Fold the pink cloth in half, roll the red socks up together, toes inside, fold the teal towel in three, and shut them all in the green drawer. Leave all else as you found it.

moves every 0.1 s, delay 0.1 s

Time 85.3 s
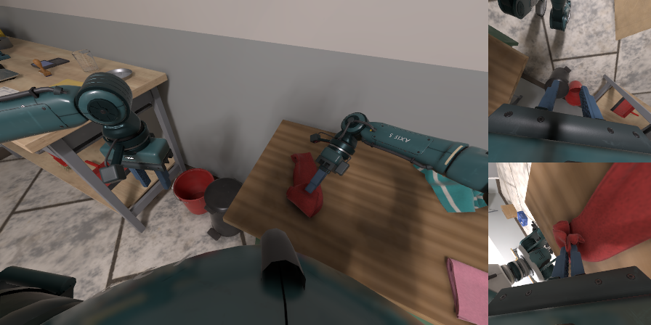C547 R544614328445567450549575545006e600557288 L445589317500600501401500512040e375539288

R502511501495500505500
hold
hold
R500500500
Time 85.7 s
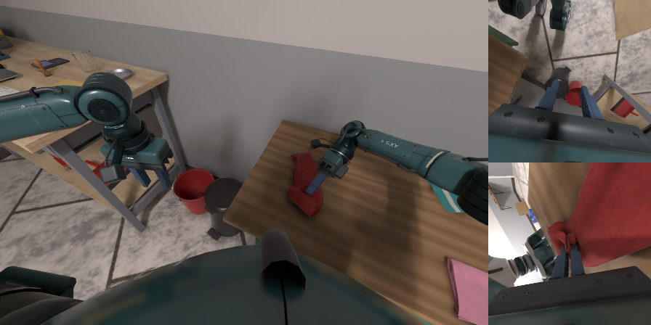C547 R544617329442561447546579541006e597560290 L445589317500600501401500512040e375539288

hold
R500501500500500500536
R500500500
R499498499
R500495500
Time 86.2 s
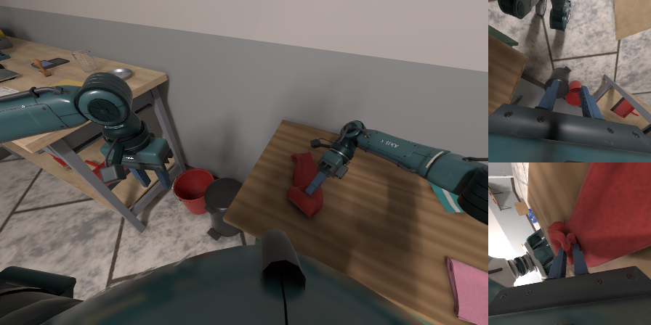C547 R544617329442562447546579541022e597560289 L445589317500600500401500512040e375539288

R503492502500501500500
R506489505502501498500
R508485507505500495500
R505481505511500488500
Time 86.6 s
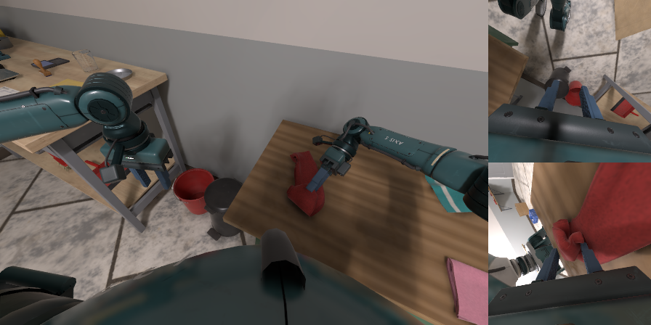C547 R546612330443564449548577543042e599556289 L445589317500600500401500512040e375539288

R500482500518500479500
R493487493523499472500
R486492487526499469500
R481496483528499468500
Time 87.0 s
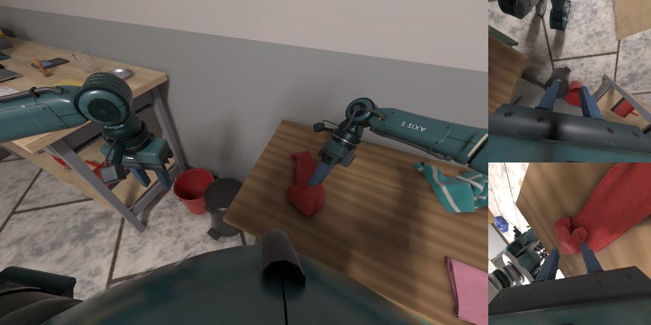C547 R544606329470591471568542560042e607542286 L445589317500600500401500512040e375539288

R478500480527499469500
R480501482523500474500
R485501487516500482500e473483519
R492501493509500490500e482490512
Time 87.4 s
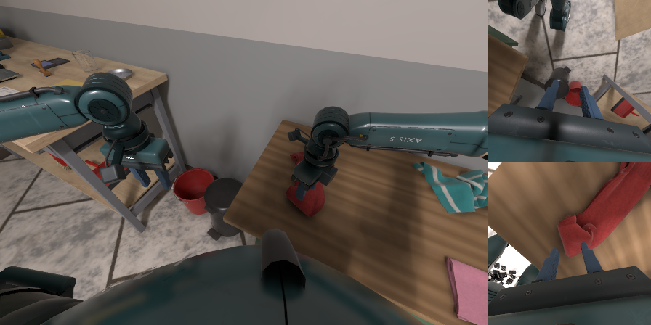C547 R536606321510599508574487566042e598532293 L445589317500600500401500512040e376539288

R497500497504500496500
hold
hold
R500501500
